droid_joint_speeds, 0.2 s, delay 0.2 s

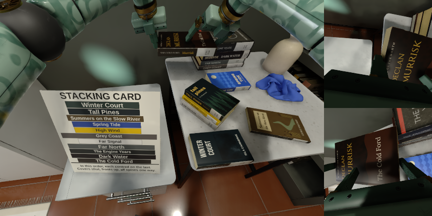R joints 111 15 -77 53 112 -83 48, 758 -64 948, 39 38 -84, 29 -91 -28, 110. L joints 116 11 -88 43 121 -97 70, 748 115 928, 26 -14 -95, 12 -98 18, 0. Torso joints 165. Base. Head 9 52. Camera 226 11 1188, 61 9 -78, 15 -99 0

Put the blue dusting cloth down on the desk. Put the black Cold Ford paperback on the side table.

[0.00, 0.01, 0.00, 0.00, 0.00, 0.00, 0.00, 0.02, 0.00, -0.01, 0.00, -0.01, 0.00, 0.00, 0.00, 1.00, 0.000, -0.007, 0.025, -0.01, 0.00, 0.00]
